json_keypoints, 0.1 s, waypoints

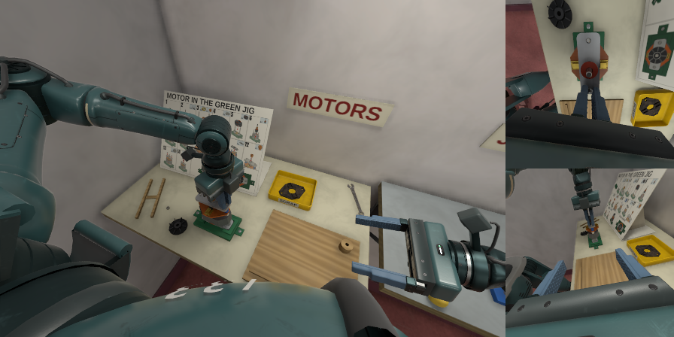R 340 -85 200, 1 95 -31, 100 -1 0, 92. L 356 227 134, -1 0 -100, 96 -27 -1, 9. Base. Head 24 44. Camera 104 33 554, 66 29 -69, 41 -91 0
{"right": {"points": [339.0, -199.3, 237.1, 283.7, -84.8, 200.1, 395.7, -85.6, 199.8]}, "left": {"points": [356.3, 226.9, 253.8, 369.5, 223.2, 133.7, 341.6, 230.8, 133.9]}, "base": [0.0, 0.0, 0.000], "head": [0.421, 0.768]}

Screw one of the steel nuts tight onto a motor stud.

{"right": {"points": [338.6, -199.0, 236.4, 283.7, -84.2, 199.6, 395.7, -85.4, 199.1]}, "left": {"points": [357.3, 227.2, 254.6, 362.0, 218.9, 134.5, 351.1, 235.7, 134.6]}, "base": [-0.2, 0.0, 0.000], "head": [0.414, 0.753]}
